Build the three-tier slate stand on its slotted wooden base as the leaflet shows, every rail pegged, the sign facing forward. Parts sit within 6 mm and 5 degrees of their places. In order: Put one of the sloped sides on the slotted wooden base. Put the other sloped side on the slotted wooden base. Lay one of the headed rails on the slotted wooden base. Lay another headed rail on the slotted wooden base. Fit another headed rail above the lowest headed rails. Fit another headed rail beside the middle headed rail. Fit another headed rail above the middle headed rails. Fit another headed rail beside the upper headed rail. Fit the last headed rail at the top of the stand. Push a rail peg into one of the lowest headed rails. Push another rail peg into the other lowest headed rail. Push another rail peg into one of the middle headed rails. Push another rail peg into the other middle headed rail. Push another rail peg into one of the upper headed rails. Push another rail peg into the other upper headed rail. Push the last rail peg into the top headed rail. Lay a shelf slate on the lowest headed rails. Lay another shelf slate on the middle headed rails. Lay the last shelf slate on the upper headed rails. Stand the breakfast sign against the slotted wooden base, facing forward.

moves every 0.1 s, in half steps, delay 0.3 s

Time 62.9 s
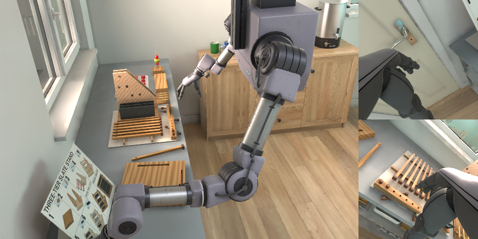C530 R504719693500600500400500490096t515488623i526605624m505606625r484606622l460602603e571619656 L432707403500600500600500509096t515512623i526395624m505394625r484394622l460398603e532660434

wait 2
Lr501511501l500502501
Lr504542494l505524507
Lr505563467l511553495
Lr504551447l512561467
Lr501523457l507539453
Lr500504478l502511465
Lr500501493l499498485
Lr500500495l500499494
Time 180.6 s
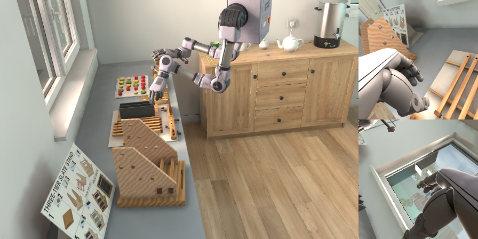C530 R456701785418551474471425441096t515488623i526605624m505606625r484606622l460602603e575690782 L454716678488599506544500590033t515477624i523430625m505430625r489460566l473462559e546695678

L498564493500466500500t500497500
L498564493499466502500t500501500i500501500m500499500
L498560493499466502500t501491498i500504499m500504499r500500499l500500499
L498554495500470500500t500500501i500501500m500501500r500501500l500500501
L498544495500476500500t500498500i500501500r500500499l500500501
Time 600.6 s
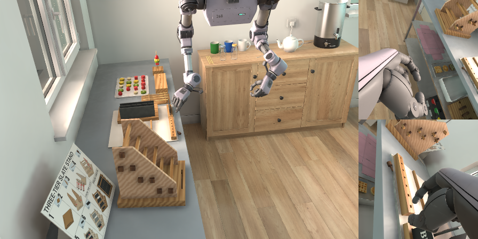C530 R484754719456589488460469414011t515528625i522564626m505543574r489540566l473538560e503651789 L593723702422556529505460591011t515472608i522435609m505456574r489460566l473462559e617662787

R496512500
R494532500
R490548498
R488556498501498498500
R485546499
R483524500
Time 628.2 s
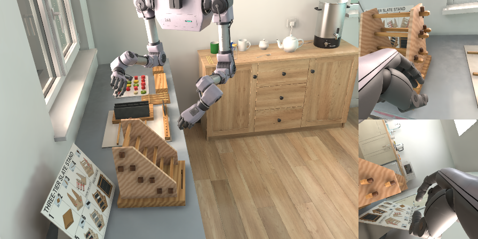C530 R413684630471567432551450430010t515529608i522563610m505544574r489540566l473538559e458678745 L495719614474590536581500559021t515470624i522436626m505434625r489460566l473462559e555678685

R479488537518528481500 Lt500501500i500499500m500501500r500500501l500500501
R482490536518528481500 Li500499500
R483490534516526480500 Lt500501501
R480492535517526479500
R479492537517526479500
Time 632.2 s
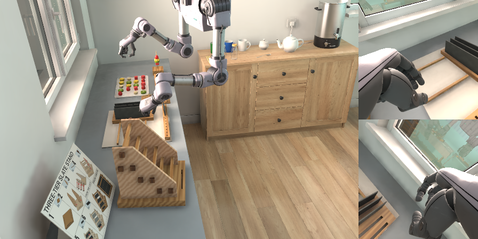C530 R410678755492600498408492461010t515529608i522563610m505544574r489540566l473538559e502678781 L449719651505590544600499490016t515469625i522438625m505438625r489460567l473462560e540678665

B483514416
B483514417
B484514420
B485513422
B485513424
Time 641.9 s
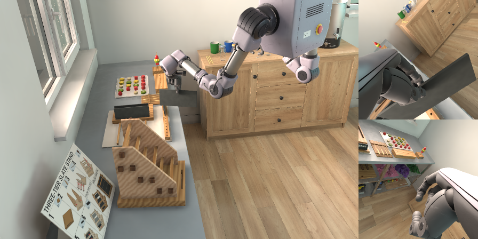C530 R608678734497600507436493577010t515529608i522563610m505544574r489540566l473538559e656678660 L489706684499600500477500403000t515459624i521445626m505445625r488457555l472460550e539670611

B465510486
B472508488
L499498502 B479506491
B487504494
hold
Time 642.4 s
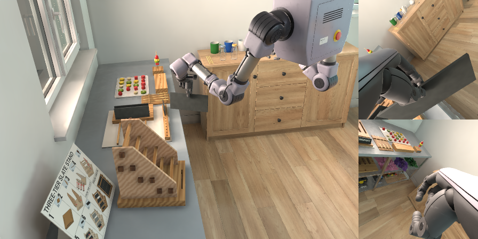C530 R625678712497600507441493581010t515529608i522563610m505544574r489540566l473538559e669678633 L503706670499600500471500404000t515459624i521445626m505445625r488457555l472460550e549670593

hold
hold
hold
hold
hold
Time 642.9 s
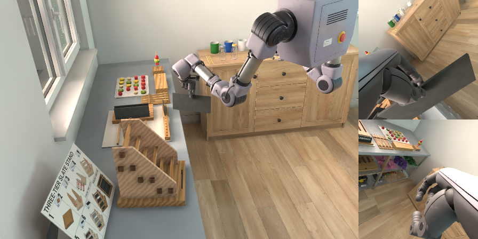C530 R628678708497600507443493581010t515529608i522563610m505544574r489540566l473538559e671678627 L506706668499600501469500405000t515459624i521445626m505445625r488457555l472460550e551670589

L502500477492508505500t508461476i498525487m500520487
L505504455481514510500
L508508439475518514500
L508508435475522516500
L509510433474522518500
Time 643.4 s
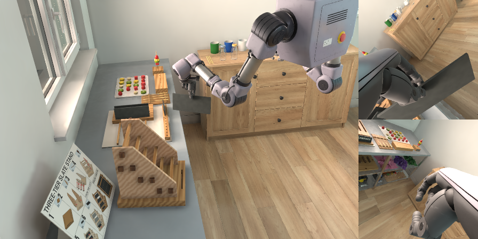C530 R628678708497600507442493581010t515529608i522563610m505544574r489540566l473538559e671678627 L506706666498600498467498406000t515459624i521445626m505446625r488457555l472460550e551670589

L509512431473522520500
L511512431475522520500
L510514429475524520500
L510516429475522520500
L510520429476522523500
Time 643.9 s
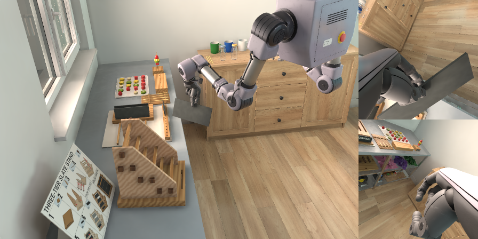C530 R628678708497600507442493581010t515529608i522563610m505544574r489540566l473538559e671678627 L508709646478595476452469418000t515459624i521445626m505446625r488457555l472460550e557673585

L510520429477522526500
L511522427479524526500
L511524427479522526500
L509524426481522527500
L509526426483522528500
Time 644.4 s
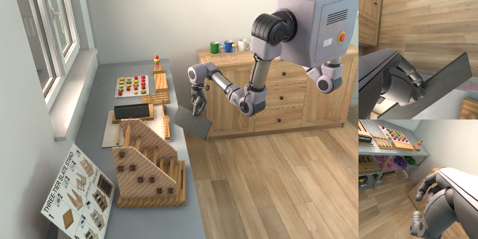C530 R628678708497600507442493581010t515529608i522563610m505544574r489540566l473538559e671678627 L509714627454581465446443438000t515459624i521445626m505446624r488457555l472460550e570676579

L511528427483522528500
L511530425484522530500
L511532427486522531500
L508534424488522532500
L508534424489522530500
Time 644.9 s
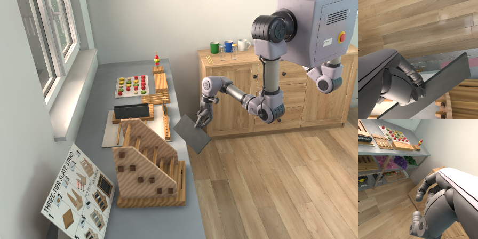C530 R628678708497600507442493581010t515529608i522563610m505544574r489540566l473538559e671678627 L511720607429561466452422459000t515459624i521445626m505446624r488457555l472460550e587678565

L508536422490522531500
L508538422492522533500
L508538424492522533500t507461477m500518489
L508540424494522532500
L507542421496524533500
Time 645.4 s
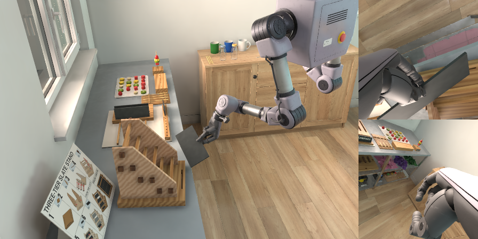C530 R628678708497600507442493581010t515529608i522563610m505544574r489540566l473538559e671678627 L512729587409536477470408476000t516459624i521445626m505446624r488457555l472460550e602673545

L508542424497522531500
L506540434498520527500
L502532449500516522500
L500516472502510511500
L500504489500504504500
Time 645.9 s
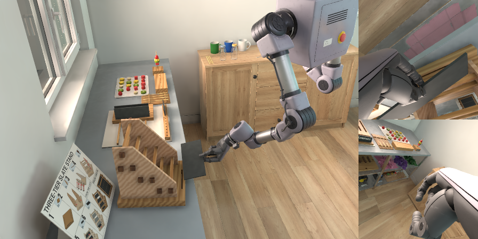C530 R628678708497600507442493581010t515529608i522563610m505544574r489540566l473538559e671678627 L514738568400507495494401485000t516459624i521445626m505446624r488457555l472460550e603665523

hold
hold
hold
hold
hold
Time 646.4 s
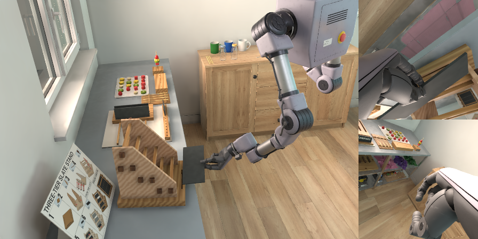C530 R628678708497600507442493581010t515529608i522563610m505544574r489540566l473538559e671678627 L514741563400500501500401485000t516459624i521445626m505446624r488457555l472460550e598663517

L497498501t506461477i498526486
hold
hold
hold
L485498499497500501500
L467498498495498502500
